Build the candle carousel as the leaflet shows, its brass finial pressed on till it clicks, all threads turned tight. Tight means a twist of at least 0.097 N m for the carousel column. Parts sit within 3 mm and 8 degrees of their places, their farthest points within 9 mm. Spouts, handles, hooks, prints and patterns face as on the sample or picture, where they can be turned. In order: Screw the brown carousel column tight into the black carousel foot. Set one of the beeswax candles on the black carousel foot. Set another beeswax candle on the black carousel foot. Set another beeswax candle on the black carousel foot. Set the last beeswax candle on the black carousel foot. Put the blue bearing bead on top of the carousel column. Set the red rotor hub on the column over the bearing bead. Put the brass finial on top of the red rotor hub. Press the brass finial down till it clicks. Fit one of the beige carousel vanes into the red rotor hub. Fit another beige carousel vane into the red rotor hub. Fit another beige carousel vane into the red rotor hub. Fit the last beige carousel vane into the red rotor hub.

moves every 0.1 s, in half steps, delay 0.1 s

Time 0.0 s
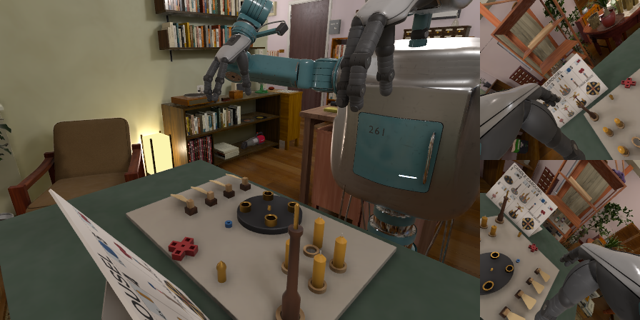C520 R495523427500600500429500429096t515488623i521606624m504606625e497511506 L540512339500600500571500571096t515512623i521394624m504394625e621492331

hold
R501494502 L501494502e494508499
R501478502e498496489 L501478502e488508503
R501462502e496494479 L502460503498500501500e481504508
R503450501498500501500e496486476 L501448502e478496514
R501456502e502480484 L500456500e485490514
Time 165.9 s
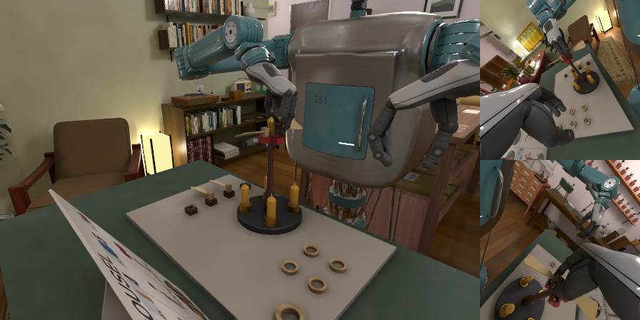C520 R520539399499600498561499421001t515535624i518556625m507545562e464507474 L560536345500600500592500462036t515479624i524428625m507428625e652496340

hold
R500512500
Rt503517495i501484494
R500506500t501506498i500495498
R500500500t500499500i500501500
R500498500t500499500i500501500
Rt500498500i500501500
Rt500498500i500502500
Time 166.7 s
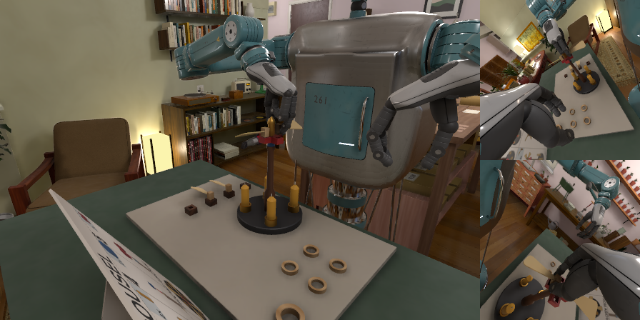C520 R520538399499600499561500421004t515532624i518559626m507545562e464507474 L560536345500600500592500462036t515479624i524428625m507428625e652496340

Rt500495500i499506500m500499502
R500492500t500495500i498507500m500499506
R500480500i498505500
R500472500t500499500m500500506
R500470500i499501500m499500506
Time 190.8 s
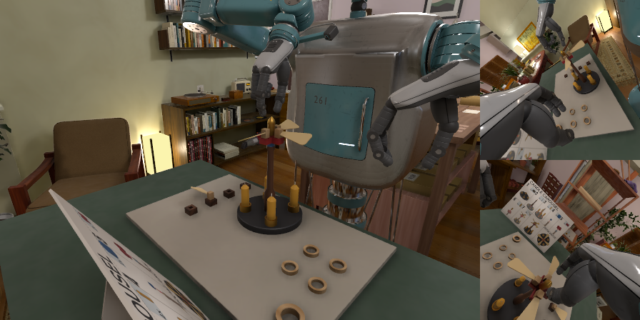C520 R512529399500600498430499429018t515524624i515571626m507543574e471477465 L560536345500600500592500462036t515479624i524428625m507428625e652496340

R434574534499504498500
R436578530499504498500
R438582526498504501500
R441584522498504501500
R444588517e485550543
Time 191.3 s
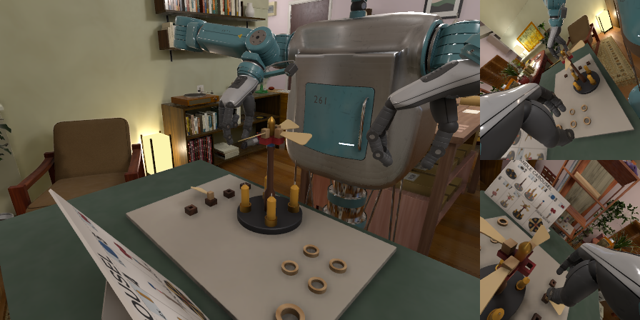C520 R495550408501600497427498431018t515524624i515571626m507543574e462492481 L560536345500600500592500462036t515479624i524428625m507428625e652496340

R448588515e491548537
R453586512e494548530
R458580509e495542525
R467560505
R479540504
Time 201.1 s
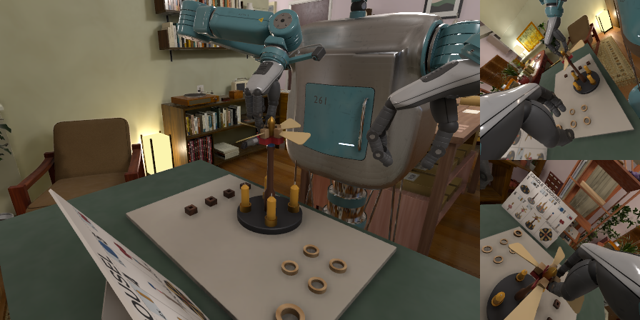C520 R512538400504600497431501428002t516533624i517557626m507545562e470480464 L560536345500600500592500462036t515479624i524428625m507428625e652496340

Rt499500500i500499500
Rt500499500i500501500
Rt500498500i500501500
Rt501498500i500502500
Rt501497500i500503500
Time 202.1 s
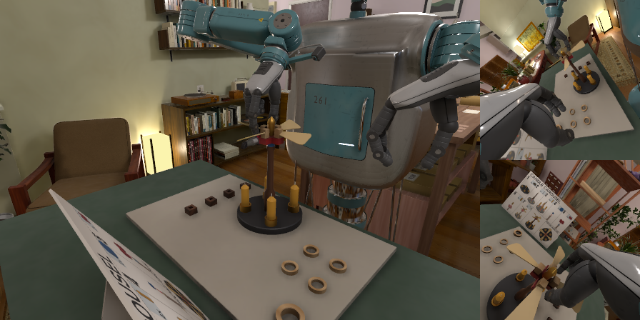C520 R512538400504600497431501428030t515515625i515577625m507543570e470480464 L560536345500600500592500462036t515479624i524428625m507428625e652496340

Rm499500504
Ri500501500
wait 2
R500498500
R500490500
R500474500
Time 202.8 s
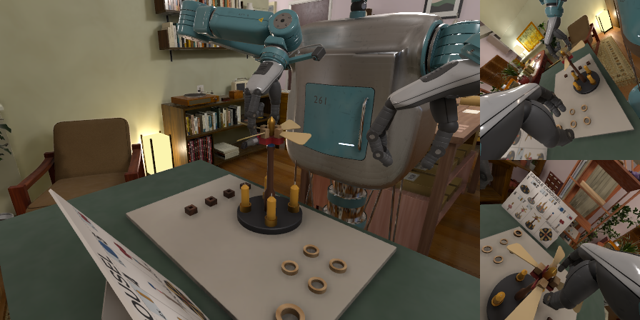C520 R512538400504600497431501428032t515514625i515579625m506543574e470480464 L560536345500600500592500462036t515479624i524428625m507428625e652496340

R500458500
R500448500
R494454506500494500500
R487472513500486500500e488488537
R468492528501470502500e470508567
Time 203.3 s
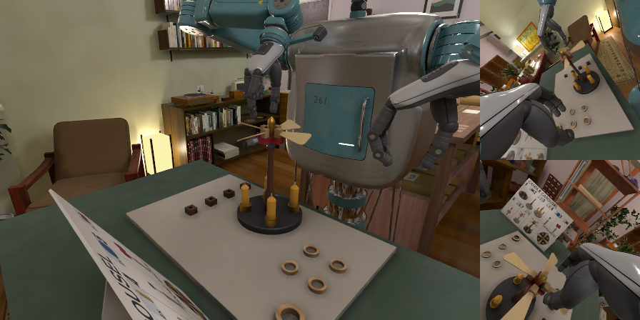C520 R512527401504600497433500426032t515514625i515579625m506543574e470475469 L560536345500600500592500462036t515479624i524428625m507428625e652496340

R446504550501454502500e455530613
R432512564501444502500e452550646
R425516571501442502500e469556657
R424518574501442502500e490554655
R425518576501442502500
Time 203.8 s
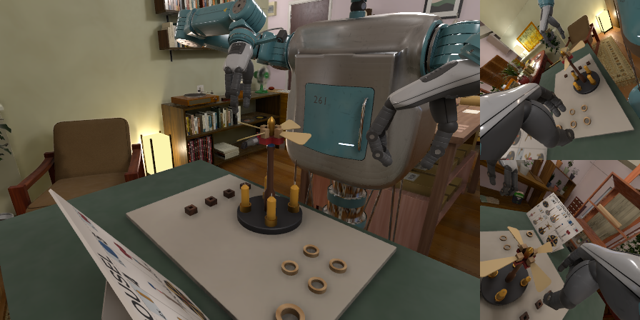C520 R496529416503600499471500404032t515514625i515579625m506543574e462487505 L560536345500600500592500462036t515479624i524428625m507428625e652496340

R425520576501444504500
R424520574501446504500
R429520571499450503500
R435518564499456503500
R447514554499468503500
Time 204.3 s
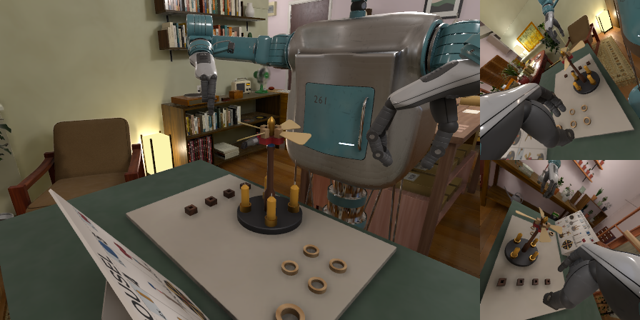C520 R477534435501600499519499402032t515514625i515579625m506543574e469496531 L560536345500600500592500462036t515479624i524428625m507428625e652496340

R463510539501484502500
R476508525501494502500
R487506516
R489502509
R494502506
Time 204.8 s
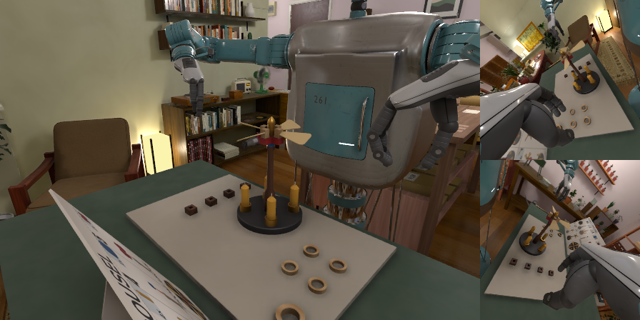C520 R470536444500600499530499405032t515514625i515579625m506543574e471498536 L560536345500600500592500462036t515479624i524428625m507428625e652496340

hold
hold
R500500500
hold
hold
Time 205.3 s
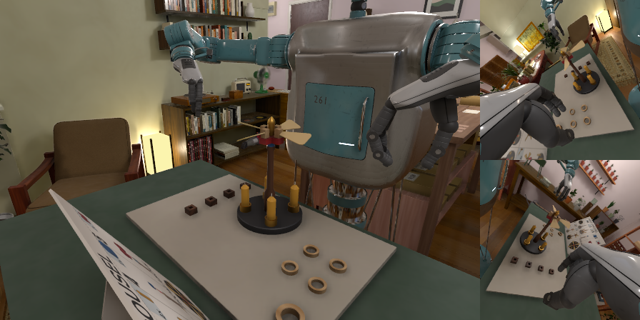C520 R469536445500600500530500405032t515514625i515579625m506543574e472498536 L560536345500600500592500462036t515479624i524428625m507428625e652496340

hold
hold
hold
hold
hold
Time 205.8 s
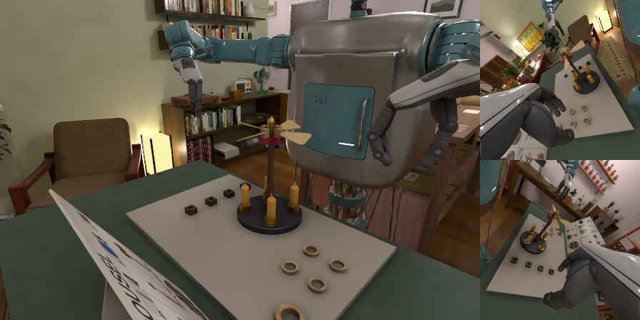C520 R469536444500600500530500405032t515514625i515579625m506543574e472498536 L560536345500600500592500462036t515479624i524428625m507428625e652496340

done
